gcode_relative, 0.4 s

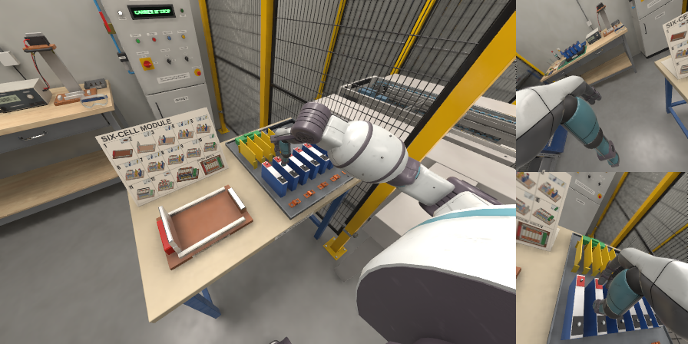R 586 -368 163, 3 -1 -100, 95 -30 3, 37, tips 21 30 153, 30 87 154, 6 87 154. L 456 519 330, 1 0 -100, -94 -34 0, 119, tips 21 13 152, 30 -130 154, 6 -130 154. Base. Head -28 46. Camera 168 -38 618, 61 -33 -72, -47 -88 0

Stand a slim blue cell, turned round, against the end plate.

T1 G91 G1 X6.1 Y-58.1 Z-4.3 A0.0 B0.1 C-14.2 S37.1
